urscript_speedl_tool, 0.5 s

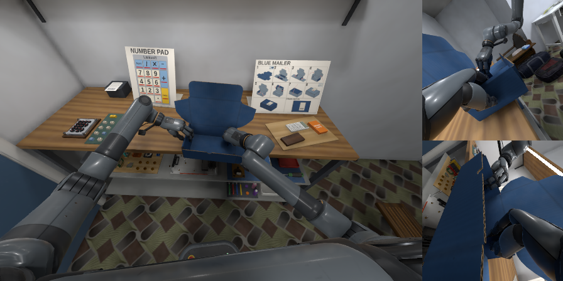R 93 529 457, 6 83 55, -82 -28 51, 0, tips 11 40 121, 24 52 125, 6 52 126, -14 43 56. L -130 522 457, 34 94 -3, -94 34 7, 14, tips 17 -47 123, 26 -77 125, 6 -77 125, -13 -41 55. Base. Head -6 49. Camera 1433, 0 76 65, 100 0 0

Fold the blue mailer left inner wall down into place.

speedl(in_tool([0.000, 0.000, 0.000, 0.00, 0.00, 0.00]), a=5) # right
rq_move(255) # right
set_thumb([0.000, 0.000, 0.000]) # right
set_index([0.000, 0.000, 0.000]) # right
set_middle([0.000, 0.000, 0.000]) # right
set_ring([0.000, 0.000, 0.000]) # right
speedl(in_tool([0.000, 0.019, 0.038, -0.01, 0.00, 0.01]), a=5) # left
rq_move(254) # left
set_thumb([0.000, 0.000, 0.000]) # left
set_index([0.000, 0.000, 0.000]) # left
set_middle([0.000, 0.000, 0.000]) # left
set_ring([0.000, 0.000, 0.000]) # left
set_base([0.000, 0.000, 0.000])
set_head([0.00, 0.00])
